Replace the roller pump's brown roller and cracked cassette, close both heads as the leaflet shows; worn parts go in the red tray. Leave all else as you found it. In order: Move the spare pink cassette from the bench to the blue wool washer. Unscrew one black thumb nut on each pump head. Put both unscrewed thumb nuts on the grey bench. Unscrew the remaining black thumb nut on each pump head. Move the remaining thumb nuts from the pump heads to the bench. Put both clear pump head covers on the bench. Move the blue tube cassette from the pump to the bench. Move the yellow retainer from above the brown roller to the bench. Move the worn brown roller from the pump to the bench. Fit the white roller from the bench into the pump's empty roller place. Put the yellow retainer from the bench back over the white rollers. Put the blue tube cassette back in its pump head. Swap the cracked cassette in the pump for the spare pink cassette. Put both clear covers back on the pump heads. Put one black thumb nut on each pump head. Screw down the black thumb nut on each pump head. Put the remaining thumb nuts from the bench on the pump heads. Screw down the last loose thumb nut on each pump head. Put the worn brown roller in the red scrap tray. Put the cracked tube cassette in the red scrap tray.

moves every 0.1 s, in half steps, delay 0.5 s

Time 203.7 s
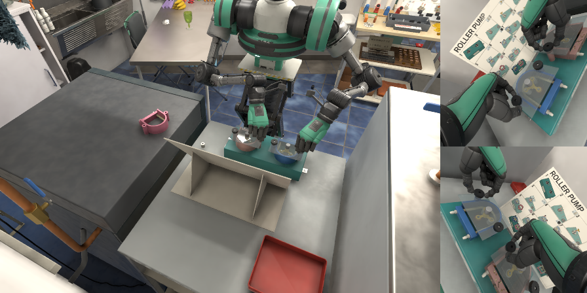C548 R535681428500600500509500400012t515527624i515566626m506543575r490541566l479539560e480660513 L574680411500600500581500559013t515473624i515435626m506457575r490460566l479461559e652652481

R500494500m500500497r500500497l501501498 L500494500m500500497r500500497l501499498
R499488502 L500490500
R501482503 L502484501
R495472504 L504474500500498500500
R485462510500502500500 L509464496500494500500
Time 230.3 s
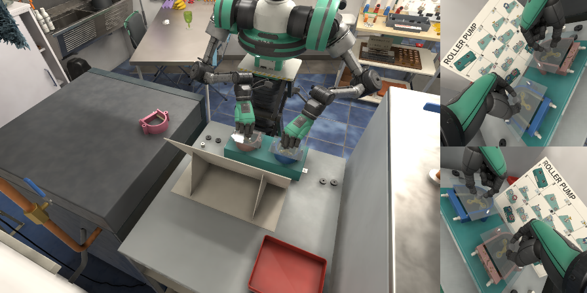C548 R523681434500600500509500400007t515531624i516563625m506544574r490540566l478539560e473662522 L561680417500600500581500558007t515468624i515436626m506457574r490460566l479461559e649652476

R502482501t500509498i501492498m500500497r500500497l501500497 L500482500t501490497m500500497r500500497
R497464505t501508498i501493498m500500497r500500497l501500498 L504466500i501508498m500500497r500500497l501499498
R493448512m500500497l501500498 L511450502500498500500m500500497r500500497l500500498
R477454530m500500497r500500497l500500498 L533452499500488500500m500500497r500500497l500500498e516488508
R455478559 L567476498500476500500e537488539
R438498579m500500497r500501497l500500498 L593498501500470500500m500500497r500499497l500499498e547488566
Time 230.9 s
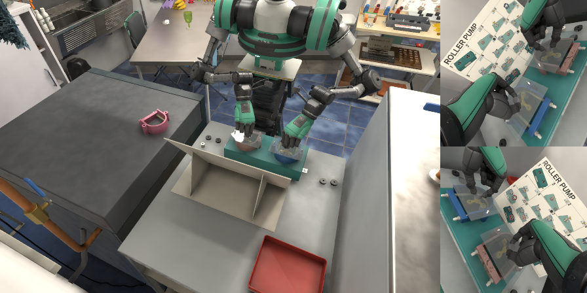C548 R523681434500600500509500400004t515533624i516560625m506544572r490540563l479539557e473662521 L561680417500600500581500558004t515467624i516439625m507456571r490460563l479461557e649652476

R434506586 L602506501500466500500
R435510584 L602510499500466500500
R436520583m500500497r500501498l500501499 L599522495501466498500i501509497m500500497r499499498l500499498
R442538572 L590542494501470498500
R452562560e462470605 L575566496501476498500
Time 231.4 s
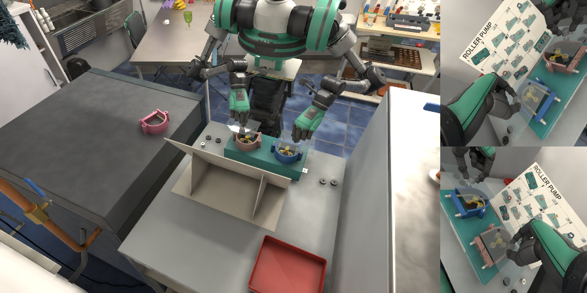C548 R516672442500600500509500400004t515533624i516561625m506544568r490540559l479539554e468661524 L571671416500600500574501567004t515466624i516439626m507456568r490460560l479460554e653649478

R461582549503500499500i501492498m500501499r499501499l500501499 L560584497501480498500t500492498m500499499r500498499
R467594539 L549592497499484497500
R476594528 L536592498498488499500
R483588520 L526588499500490500500
R487572513500502500500 L517572499
